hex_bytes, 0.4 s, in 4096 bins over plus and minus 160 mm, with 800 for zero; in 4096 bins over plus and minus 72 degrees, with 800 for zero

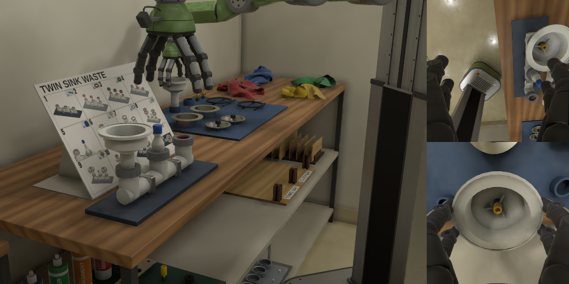R -149 359 1900, 0 100 0, -52 0 -85, 105, tips 19 -62 148, 18 59 147, -18 60 147, -18 -60 147. L -81 183 967, 0 100 0, -83 0 56, 126, tips 18 74 147, 18 -74 147, -18 -74 147, -18 74 147. Base. Camera 492, 0 31 95, 100 0 0

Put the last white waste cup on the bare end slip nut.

8018077F280080080047C800800800800800800800800800800800800800800800800800800000800800800800800800800800800800800800800800800
